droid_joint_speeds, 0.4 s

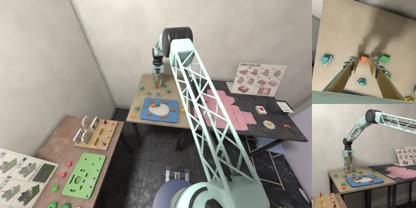R joints -19 69 56 0 55 10, 1007 334 802, 0 0 -100, 15 -99 0, 42. Torso joints 156. Base. Camera 57 221 1582, 65 9 -76, 14 -99 0

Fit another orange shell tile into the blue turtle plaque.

[0.00, 0.02, -0.02, 0.00, 0.00, 0.00, 0.86, 0.000, 0.000, 0.000, 0.000]
